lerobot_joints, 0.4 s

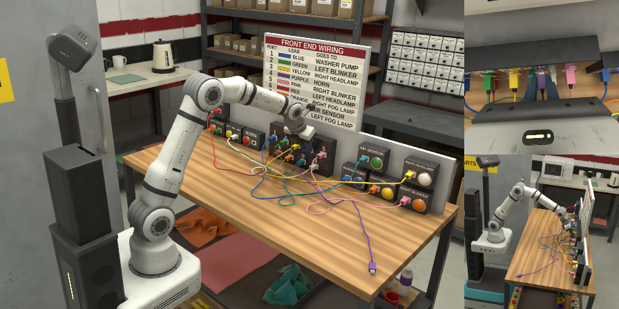R joints 8 24 90 9 33 -14, 727 -76 107, 55 1 -84, 0 -100 -1, 17. Torso joints 362. Base. Camera -522 -926 748, 64 65 -41, 71 -70 0
{"j1.pos": 8.1, "j2.pos": 24.0, "j3.pos": 90.4, "j4.pos": 8.8, "j5.pos": 32.9, "j6.pos": -14.0, "grip.pos": 15, "t1.pos": 361.8, "forward.pos": 0.0, "left.pos": 0.0, "turn_left.pos": 0.0}

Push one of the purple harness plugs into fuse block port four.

{"j1.pos": 7.8, "j2.pos": 25.9, "j3.pos": 87.7, "j4.pos": 8.5, "j5.pos": 33.3, "j6.pos": -13.6, "grip.pos": 0, "t1.pos": 361.7, "forward.pos": 0.1, "left.pos": 0.0, "turn_left.pos": 0.0}
